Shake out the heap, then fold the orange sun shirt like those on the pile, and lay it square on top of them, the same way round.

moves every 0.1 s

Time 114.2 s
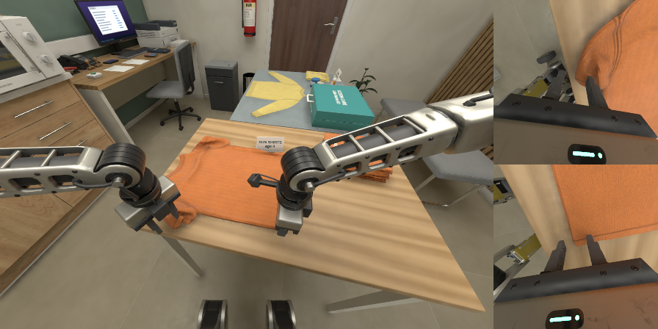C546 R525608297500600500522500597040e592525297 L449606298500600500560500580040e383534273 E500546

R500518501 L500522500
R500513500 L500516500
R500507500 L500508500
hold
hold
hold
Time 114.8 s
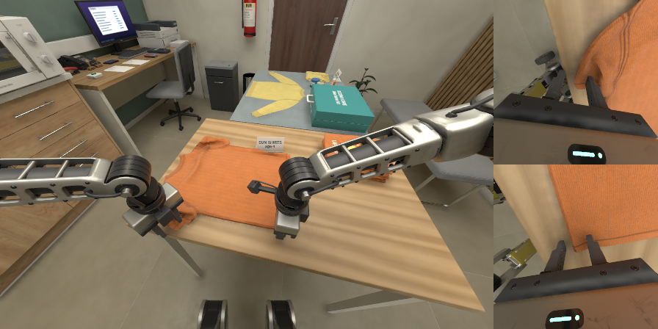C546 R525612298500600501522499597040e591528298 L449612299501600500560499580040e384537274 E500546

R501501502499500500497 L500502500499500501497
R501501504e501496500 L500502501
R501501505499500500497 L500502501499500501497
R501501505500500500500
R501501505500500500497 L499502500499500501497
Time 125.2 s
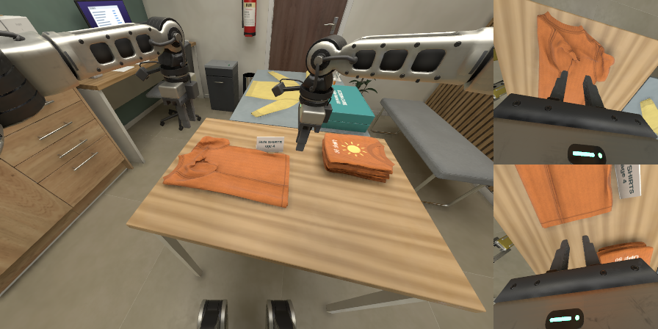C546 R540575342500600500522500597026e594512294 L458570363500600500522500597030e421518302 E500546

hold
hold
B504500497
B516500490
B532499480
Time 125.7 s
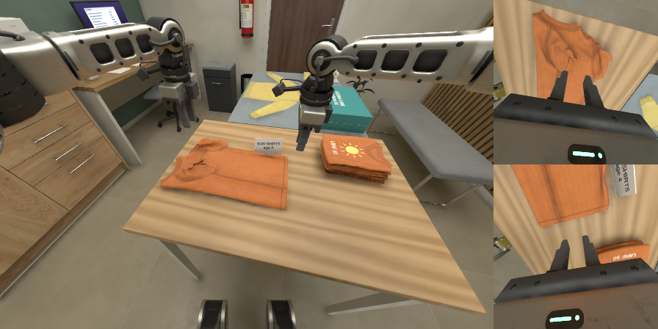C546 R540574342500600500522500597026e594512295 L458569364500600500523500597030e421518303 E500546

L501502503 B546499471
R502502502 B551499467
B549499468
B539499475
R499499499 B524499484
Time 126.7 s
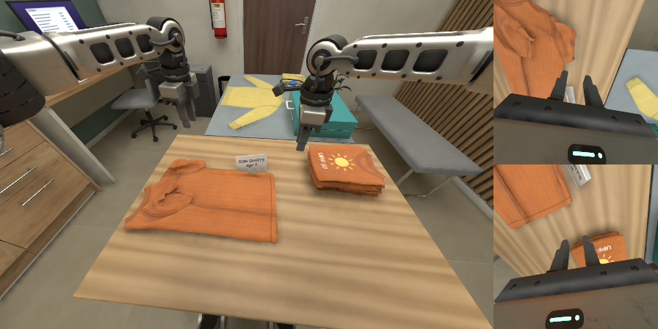C546 R540575342500600500522500597026e594512294 L458570363500600500523500597030e421518302 E500546

hold
R496502500500500500510 L496504500500499500520
R492505501 L492510500
R486509501500501500500 L487517499500498500500
R482512501 L484521499500497500500
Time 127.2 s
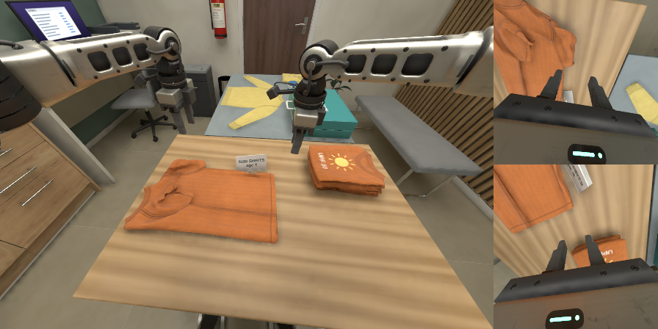C546 R537577342500600500523500597036e592513295 L455574363500600500521500598050e418520301 E500546

R481516501500501500500 L483524499500497500500
R482518502500502500500 L483525499500496500500
R483520502 L485526499500496500500
R485520502500501500500 L487526499500496500500
R487521501500501500500 L489526500500496500500
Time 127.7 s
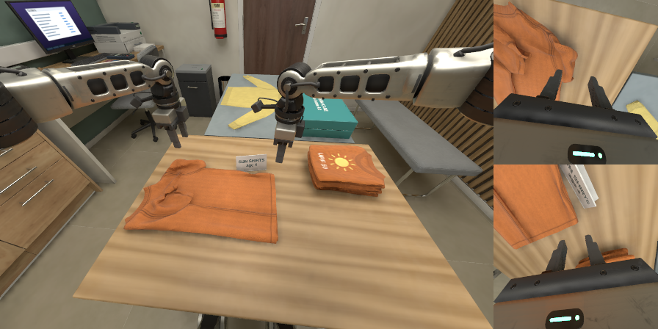C546 R527586343500600500525500597036e584517300 L446587363500600500514500599050e413526299 E500546

R489522501500502500500 L492526500500497500500
R493524501 L496526500500497500500
R495524501 L498526500
R496526501 L500525500
R496527501 L500525500
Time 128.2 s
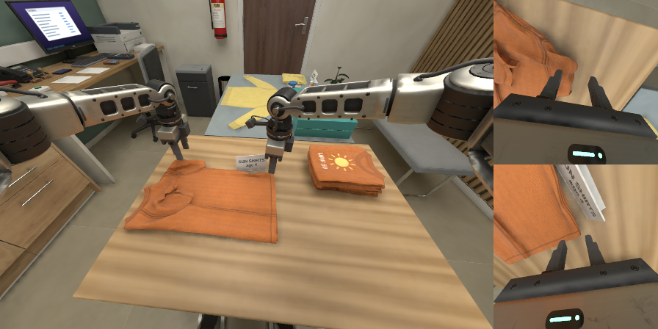C546 R523601343500600500527500596036e580524303 L444602363500600500510500599050e413533299 E500546

R498527501 L500524500
R499526502 L500521500
R499521501 L500516500
R499515501 L500511500
R500508501 L500506500
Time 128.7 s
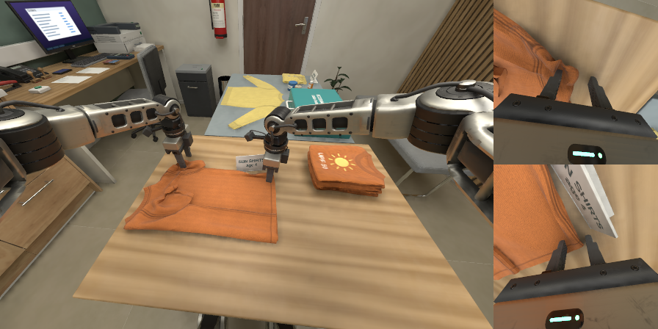C546 R522612344500600500527500596036e577531304 L444611363500600500510500599050e414538300 E500546

hold
hold
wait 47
R500501499500500500497 L500501499500500500497
R500501498 L500501498
R500501498500500500497 L500501498501499500497
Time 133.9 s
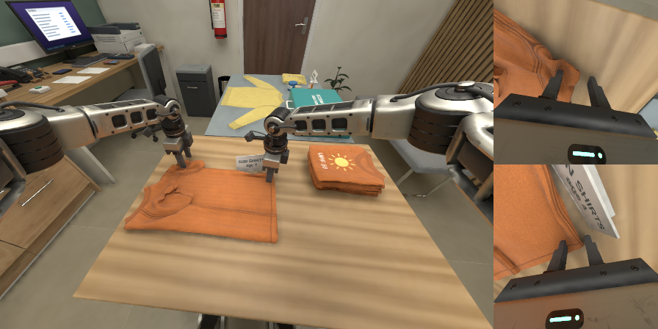C546 R522612344500600500527500596033e577531304 L444611363500600500510500599047e414538300 E500546

R500501497500500500497 L500501497
R500501497500500500497 L499501497500500500497
R500501497500501500497 L499501497
R500501497500500500497 L499501497500500500497
R500501496500500500497 L499501497
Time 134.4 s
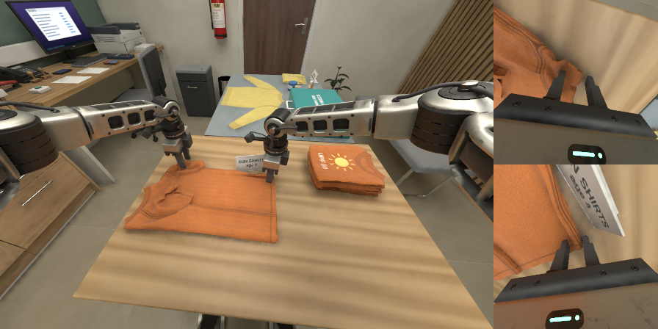C546 R522612342500600500527500596026e578531304 L444611361500600500510500600038e412538299 E500546

R500501496500500500497 L500501497500500500497
R500501497500500500497 L500501497
R499501497500500500497e499496501 L500501497500500500497
R499501497500500500497 L499501497
R499501498500500500497 L499501498500500500497
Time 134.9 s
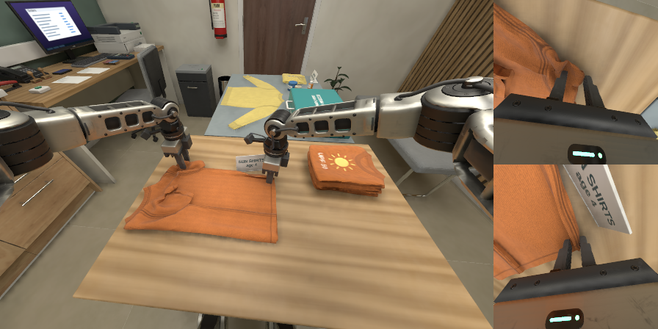C546 R522612341500600500527500596017e578530303 L444611360500600500510500600032e411537298 E500546

R500501499500500500497
R500501500500500500497 L500501501500500500497
R500501500500500500497
R500501500500500500497 L500501500500500500497
R500501500500500499497
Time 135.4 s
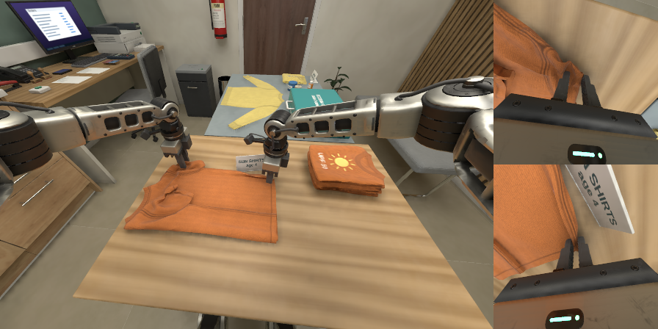C546 R522612340500600500527500596011e578530303 L444611359500600500510500600023e411537298 E500546

L500501500500500500497
R501501501500500500497
L500501501500500500497
hold
R500501500 L500501500500500499497
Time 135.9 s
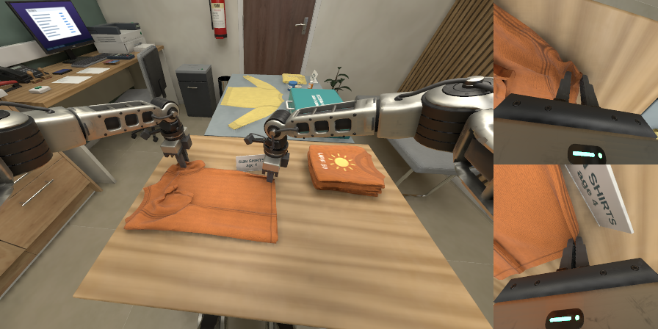C546 R522612341500600500527500596004e578530303 L444611359500600500510500599018e411537298 E500546

hold
L500501500500500500497
hold
L500501500500500500493
L500501500500500500493
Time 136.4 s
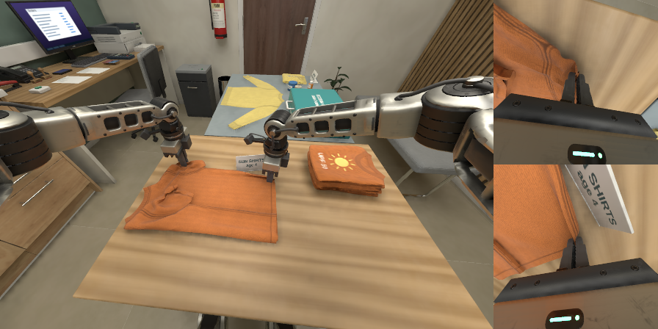C546 R522612340500600500527500596004e578530303 L444611359500600500510500599006e411537298 E500546

hold
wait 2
R500499500500499500500 L500498500
R500496500500498500500 L500493500
R500493499500497500500 L500488499
R499491499500496500500 L500484498
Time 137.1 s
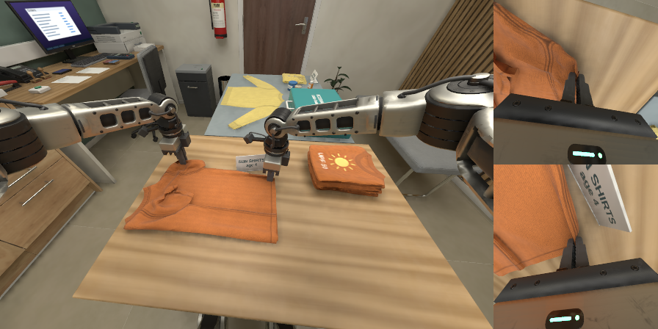C546 R522610340500600500524500597003e578529303 L444608359500600500510500599005e410536298 E500546

R499491498502496500500 L500483496503499500500
R499491497505496499500 L500483494506500499500
R500491495506497499500 L499484489507500499500
R500492494506498499500 L498484486507500499500
R500494494507498499500 L499486484507500499500e479489485
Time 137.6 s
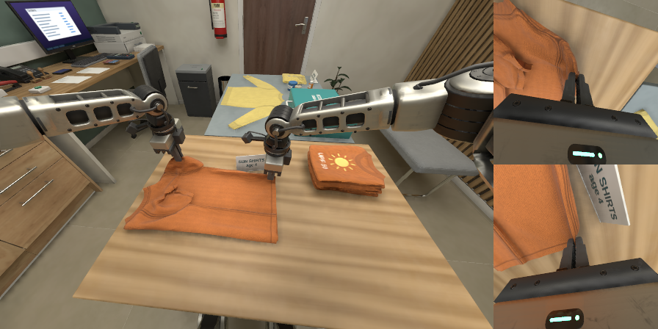C546 R522605338501600509518491598003e581524302 L443599354501599511510489599005e401531292 E500546

R499496494507497499500 L499488484507500499500
R499496493507497499500 L498490484507500500500
R499496492507497499500 L498490484507500500500
R500496491508497499500 L498490483507500499500
R499496491508497498500 L498491482507500499500
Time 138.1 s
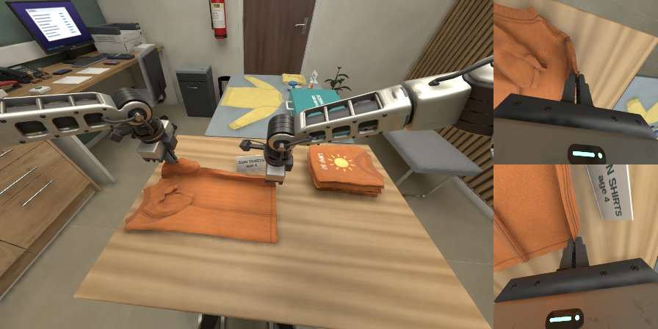C546 R521604334502597523512477596003e583521301 L442594345502597525510475596005e391528283 E500546

R499497491508498498500 L499494482507500499500
R499499491508498499500 L499497482507500499500
R499500490509499499500 L498501482507500499500
R499501490509499499500 L497503482507500500500
R499502490509500499500 L498506482507500500500
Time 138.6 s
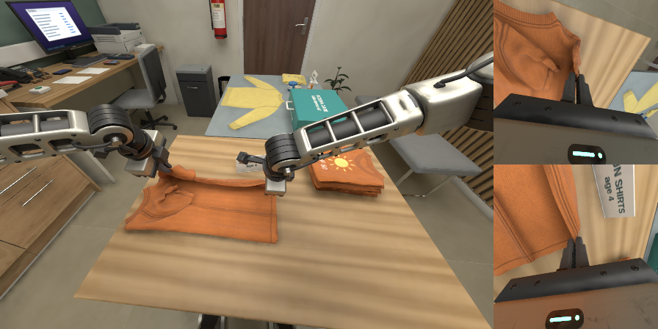C546 R521603329504592539509461592003e583519301 L441593335503593538509462592005e383529273 E500546

R499503491509500499500 L499508482507500499500
R499504491509500499500 L498509483507500499500
R499505491509500499500e492504503 L498509484508500499500
R500505491508500499500e490504503 L498511484507500499500e493505485
R499505492508500499500e489504504 L499511485507500499500
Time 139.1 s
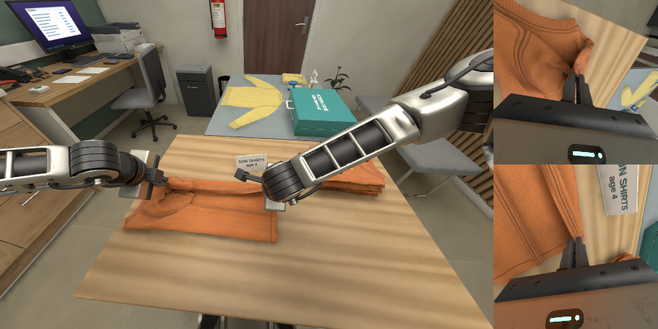C546 R520605324505585553508447584003e579520302 L440598326505587550508450586005e378531264 E500546

R500506494507500499500e491507504 L499511487507500500500
R499506494507500499500 L499512488505500500500
R499505496505500500500 L499510491504500500500
R499504497503500500500 L500507494503500499500
R501502498502500500500 L500504497
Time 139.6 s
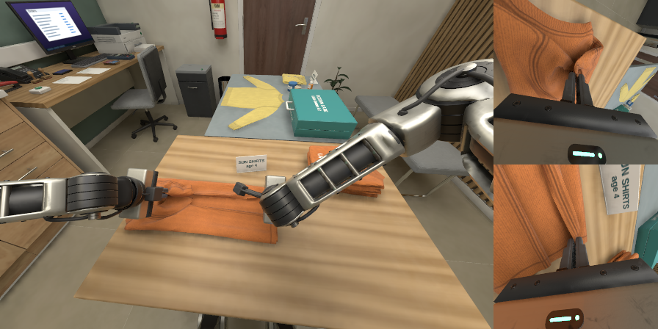C546 R520608321506579561508439579003e575525304 L440603321506582557508443582005e376534259 E500546

hold
R500500500
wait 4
L499501499
hold
hold
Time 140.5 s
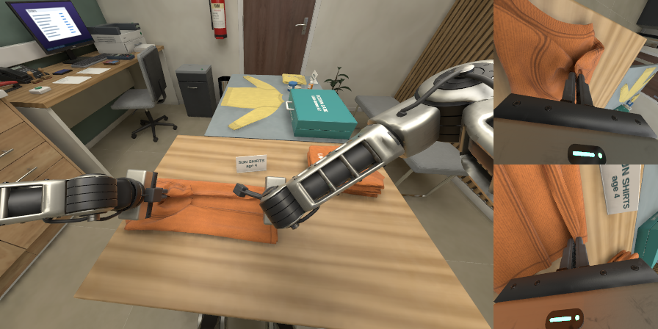C546 R520608321506579561508438578003e575525304 L440604321506582557508443582005e376535258 E500546

hold
R500500499500500500523 L500501499501500500525
R500499498
R500497497 L500498498
R500494497 L500494498
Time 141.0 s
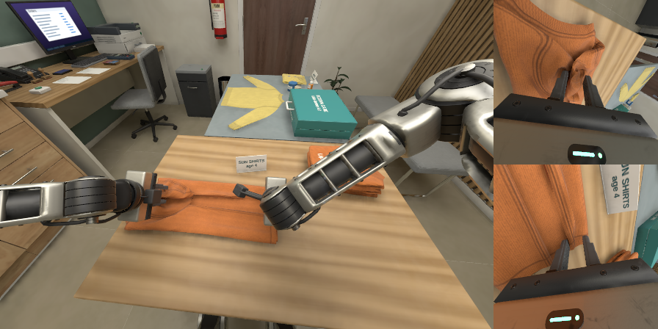C546 R520607320506579561508438578026e575525304 L440603320506582557508442581030e376535258 E500546

R500491494 L500490495
R499488491 L499488491
R499483487 L499484488
R498479484499500500500 L499480487499500501500
R499478484495500500500 L498479490495500501500
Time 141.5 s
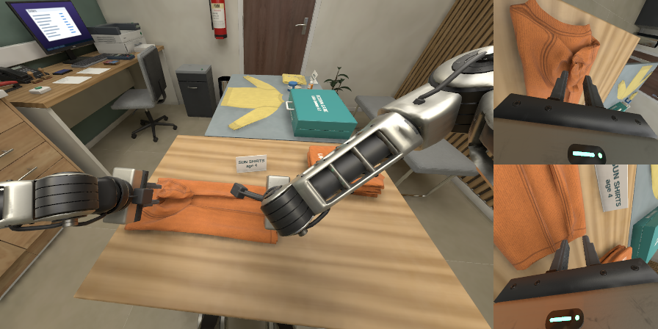C546 R519599314505580560508440579026e576521304 L439595315505583556508443582030e374533253 E500546

R501478486490500500500 L499480495490500501500
R503479488486500501500 L499482499487500501500
R504480488485500502500 L499483500487500501500
R506481488485500501500 L499483500486500501500
R508481489485500501500e521485486 L499484502486500501500
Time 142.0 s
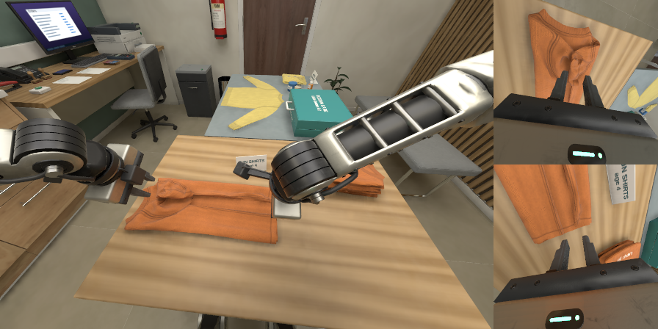C546 R521589308504591541509459591026e585512299 L439586314504592538509462592030e375528256 E500546

R510481491485500501500 L499485505486500502500
R511482491485500502500 L499486508486500502500
R512484491486500502500 L499488511487500501500
R512487493487500501500 L499491512489500501500
R510490495490500500500 L499494511491500501500
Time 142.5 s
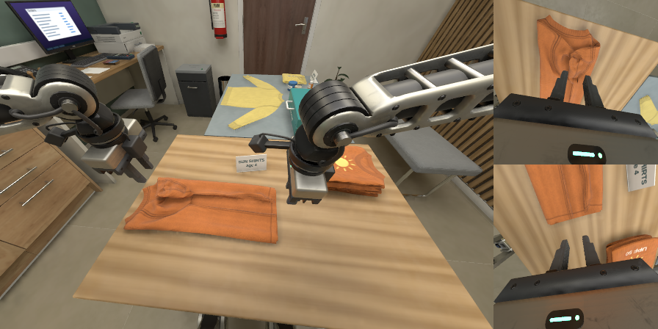C546 R527578303501599514509486599026e597508291 L438578319501599513510487599030e380524267 E500546

R507494497493500500500 L499496509494500501500
R504497499496500501500 L500498505497500500500
hold
hold
hold
hold
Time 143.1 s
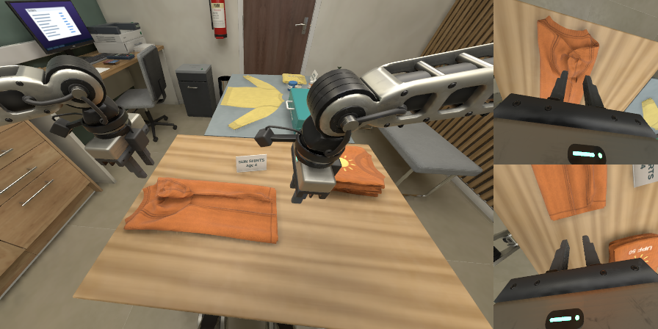C546 R529577302500600509510491599026e599509289 L438577321501600509510491599030e382523270 E500546

L500501502500502500494
L501501504499506500500
L503500505499510501500e504496506
L504500507499513501500e505494507
L504502508500515501500e505497507
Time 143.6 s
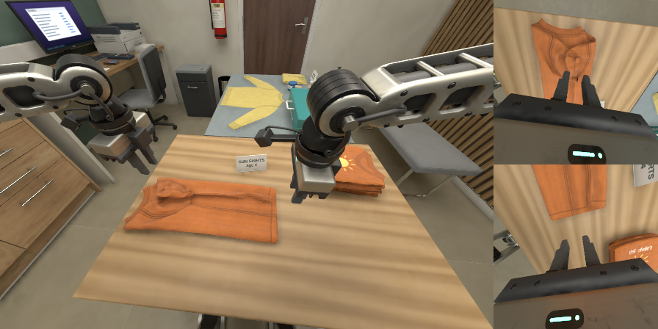C546 R529577302500600509510491599026e599508289 L439577324501600507526493596024e383522272 E500546

L504503508499516501500e505501508
L504503507499517501500
L504504507499517501500
L504505507499517501500
L504506507499517500500
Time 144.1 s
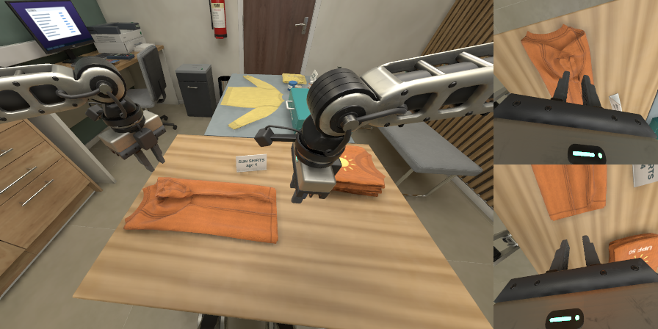C546 R529577302500600509510491599026e599508289 L441580328501600505555495583024e386522277 E500546

L504507506499517500500
L503507506499517501500
L503508505499517501500
L502508505500517501500
L502509504500517501500
